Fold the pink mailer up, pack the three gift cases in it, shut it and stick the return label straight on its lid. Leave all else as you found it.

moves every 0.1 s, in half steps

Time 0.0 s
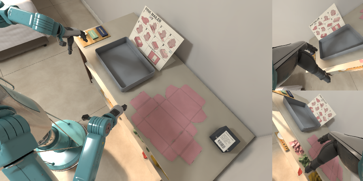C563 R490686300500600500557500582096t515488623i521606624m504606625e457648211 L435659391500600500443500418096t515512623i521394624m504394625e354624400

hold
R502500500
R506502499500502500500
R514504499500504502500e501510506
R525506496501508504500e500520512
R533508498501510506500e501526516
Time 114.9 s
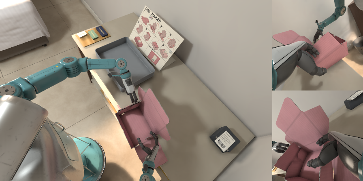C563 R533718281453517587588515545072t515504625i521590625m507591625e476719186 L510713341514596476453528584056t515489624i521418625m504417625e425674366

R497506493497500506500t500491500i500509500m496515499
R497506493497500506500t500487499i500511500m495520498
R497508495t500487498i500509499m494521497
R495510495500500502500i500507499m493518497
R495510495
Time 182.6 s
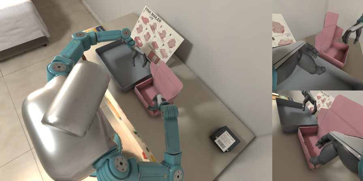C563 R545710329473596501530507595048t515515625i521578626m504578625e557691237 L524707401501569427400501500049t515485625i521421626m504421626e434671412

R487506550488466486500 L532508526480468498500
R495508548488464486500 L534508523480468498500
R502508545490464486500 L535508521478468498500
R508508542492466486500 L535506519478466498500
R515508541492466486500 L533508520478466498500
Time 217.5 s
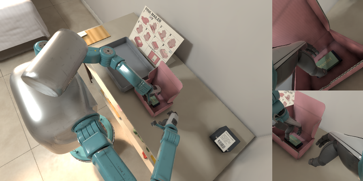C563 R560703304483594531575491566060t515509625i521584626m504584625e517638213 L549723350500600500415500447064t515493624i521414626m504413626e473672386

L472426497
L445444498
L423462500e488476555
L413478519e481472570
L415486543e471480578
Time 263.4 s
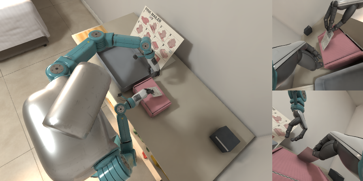C563 R541706348571553546552416518000t516538624i521549625m504552625e509725253 L545708383500600500426500567013t515467624i521440626m504440625e459661405

R487522494497498508500 L503502494
R489524494495498507500 L519508465
R491524494495500507500 L535516433
R493524493494500509500e497502493 L544520417502500498500
R495526495494498511500 L544520417
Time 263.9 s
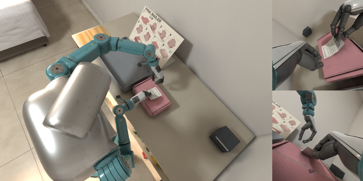C563 R538713346566561544557421522000t516538624i521549625m504552625e506726250 L553711369500600500426500567013t515467624i521440625m504440625e466662401

R496524497494498511500 L534524425
R496524497494498513500 L524530437e531508473
R498514500 L514532460
R500504500497500504500 L502530478
L490524486
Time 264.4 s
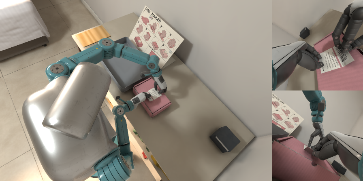C563 R537717345561567543562426526000t515538624i521549625m504552625e506726249 L557719357500600501426500567013t515467624i521440626m504440625e472665395

L482514487
L472508485
L470508484
L479508490
L491508496
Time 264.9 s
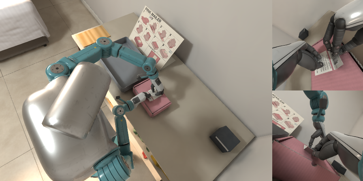C563 R537717345561567542562426526000t516538624i521549625m504552625e506726249 L552719354501600501426501567012t515467624i521441625m504440625e469666397

hold
Li501499500
hold
Rt501503499i500497499m500499500 Li501498500
R502496502t500501500i500499500m500499500 L496510499
R504494503t500499500i500501500m500501500 L498512500
R506494503t500498500i500502500m500502500 L498514502t502501501i500499501
R506494503t501498500i500505501m500503500 Lt502500500
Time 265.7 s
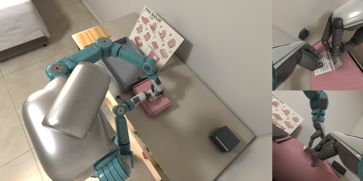C563 R538716346561567542563426526000t515536624i521548625m504552625e506726250 L552719354501600501426500567012t514466624i522439625m504440625e469666397

R508492503t501498500i500505501m500504500 L498516502t502496500i499502500m500501500
R506494503t501491500i501518500m500510500 L498518502t502494499i499503499m500502500
Rt500487499i500518501m500512500 Lt501495499i499502499
R494500499500494500500t500487499 Lt501497499
R483502491500484502500t501490499 Li500499500m500499500
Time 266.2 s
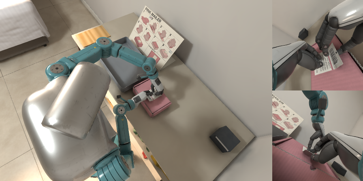C563 R538715346561567543562426527026t514523624i521564626m504565625e507726250 L552719354501600501426500567008t515465624i521442624m504442625e469666397

R475500483499476504500i500502500 Lt501499500
R469498480497472506500t502497500
R469496482492470509500t501499500
R465496481490466512500e536494460 L499516506t496500500i500499501m500499501
R470494484492472511500t501500500
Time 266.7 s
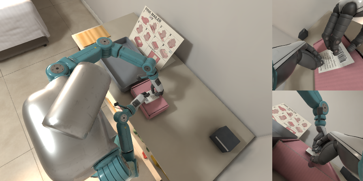C563 R531715342545572554557431545031t515520624i521566626m504566625e513725239 L552719353501600500426501567005t520462623i521442624m504442624e469666397

R489498492495486505500t500504501 Lm500499501
Rt500507501 Lt497502501
Li500498501m500498501
Lt497503501
hold
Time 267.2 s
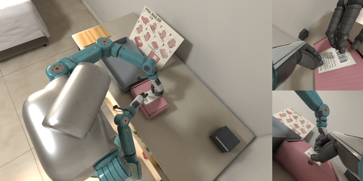C563 R529715341540574555556433550025t516527624i521566626m504566625e515725237 L552719353501600500426501567004t518462623i521443625m504442624e469666397

hold
Lt497504501i500497501
hold
R502502502
hold
Lm500498501
hold
R502502500
hold
R515496486498498502500t499495500i500506500m500506501 L499516504
R534488459494498501500t499489500i500511500m500511501 L498512500502504502500
R552480438492498501500t499484500i500516500m500516500 L495510495502506502500
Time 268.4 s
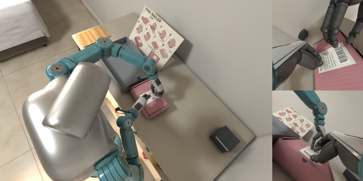C563 R534713336539575553555435552038t515521625i521574626m504573626e518724234 L552719353501600500427501568005t517462623i520443625m504442624e469666397

R559480434489498502500t500482500i500518500m500517500e558468438 L488508490
R566478439491500502500t500481500i500518500m500518500e564460441 L477508483500504500500
R573478444493502505500t500481500i500518500m500519500 L463508479e481494515
R582480450495506505500t501484499i500514499m500519499 L455508478
R588482453497508508500t500487498i500509499 L453508477
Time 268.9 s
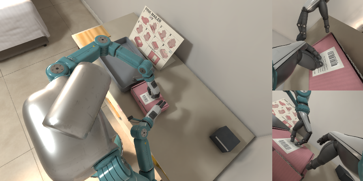C563 R553708320537580547559441555093t515493624i521600626m504602625e533713218 L544719348502600500428501570009t514465624i521441625m504440625e466665400

R592482456499510508500i500507498 L452508475
R593482456499510508500t500496499m500503500 L452508475
R593482458499510508500e539440454 L457502478t501505501i501495501m500495501
R595480457499510508500 L464490483t500522503i501480503m500483503
R574484465499508506500 L474476499500498502500t501537502i500465502m500461502
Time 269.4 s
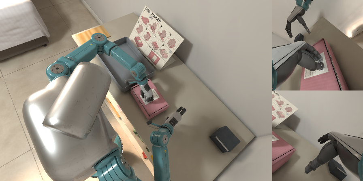C563 R575704310534583544567446551096t515488623i521606624m504607625e543698206 L535719343501600500429501570021t515470625i521435627m504435626e461665403

R536492482 L482458519498494502500t501539498i500459497m500459499
L481454545494488501500t501529496
L476460573491482502500
L473466593489476502500i500494498e425482531
L471466600487474502500e420482528
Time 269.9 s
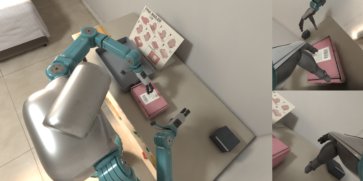C563 R579703308534584543568447550096t515488623i521606624m504607625e544695204 L529709356500600495420503560096t516511623i521398625m504395625e448660410

L471466602487474502500m500499500e421484522
L471468602487472502500
L471468602487472502500
L471468602487474502500
L477474579489480502500
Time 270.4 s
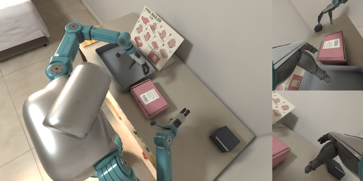C563 R579703308534584543568446550096t515488623i521606624m504607625e544695204 L520699385503598482407509536096t516512623i521397625m504394625e428657414

L489488539496488501500
hold
hold
hold
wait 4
R498500500
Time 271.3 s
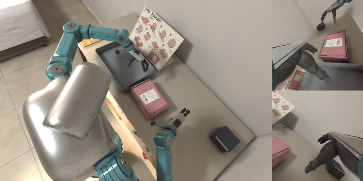C563 R579703308534584543568446550096t515488623i521606624m504607625e544695204 L520698388503598481406509533096t516512623i521397625m504394625e425657414

hold
hold
hold
hold
hold
